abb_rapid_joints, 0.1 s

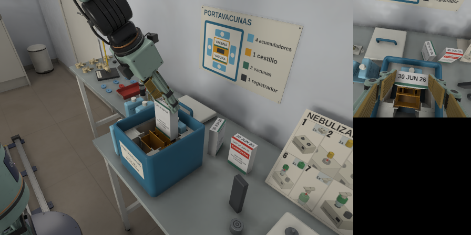R joints 35 24 128 66 16 -98, 640 -326 291, 44 0 -90, 0 -100 0, 88. Torso joints 165. Camera 251 -875 712, 50 63 -59, 77 -63 -2
MoveAbsJ [35.3,24.0,127.9,66.1,16.1,-97.9], vmax, fine, tool0;
g_MoveTo 88.2;
Set_torso [165.2];

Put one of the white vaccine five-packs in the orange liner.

MoveAbsJ [35.3,26.5,128.9,78.0,15.0,-110.3], vmax, fine, tool0;
g_MoveTo 86.5;
